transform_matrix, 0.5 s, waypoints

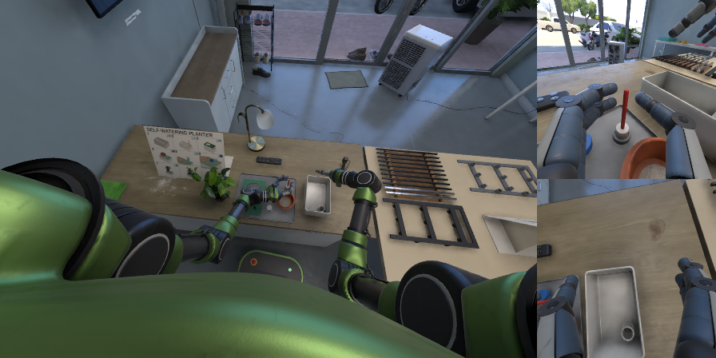R 590 -220 181, 58 0 -82, 0 -100 0, 126, tips 0 -78 144, 12 77 146, -12 76 145. L 549 -8 96, 80 -58 -12, -59 -81 0, 24, tips 0 21 145, 12 -21 146, -12 -21 146. Base. Head 11 62. Camera 97 12 955, 46 9 -88, 19 -98 0
right matrix: 0.817 0.001 0.576 0.590 0.001 -1.000 0.000 -0.220 0.576 0.001 -0.817 0.181; gripper: 0.126; thumb: 0.000 -0.078 0.144; index: 0.012 0.077 0.146; middle: -0.012 0.076 0.145
left matrix: 0.099 -0.586 0.804 0.549 -0.074 -0.810 -0.581 -0.008 0.992 -0.002 -0.123 0.096; gripper: 0.024; thumb: 0.000 0.021 0.145; index: 0.012 -0.021 0.146; middle: -0.012 -0.021 0.146
base: 0.000 0.000 0.000
head: 0.195 1.082

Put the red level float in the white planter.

right matrix: 0.817 0.001 0.576 0.589 0.001 -1.000 0.000 -0.220 0.576 0.000 -0.817 0.182; thumb: 0.000 -0.077 0.144; index: 0.012 0.077 0.145
left matrix: 0.100 -0.588 0.803 0.548 -0.072 -0.809 -0.583 -0.007 0.992 0.000 -0.123 0.090; gripper: 0.019; thumb: 0.000 0.017 0.146; index: 0.012 -0.016 0.147; middle: -0.012 -0.016 0.147
